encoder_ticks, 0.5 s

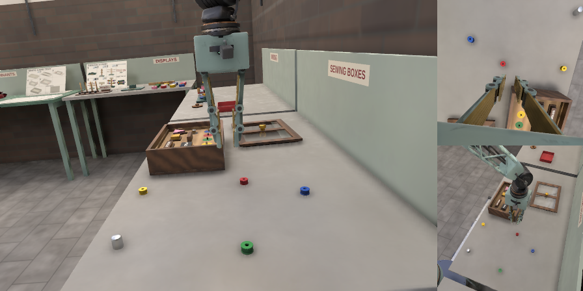R joints 47 32 107 -1 43 135, 512 -522 111, -4 2 -100, 1 100 2, 28. Torso joints 22. Base. Camera -211 -519 328, 95 3 -31, 0 -100 -9
2581,2412,3271,2033,2533,3582,28,22,0,0,2048

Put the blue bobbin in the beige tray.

2695,2449,3240,2038,2506,3464,28,22,0,0,2048
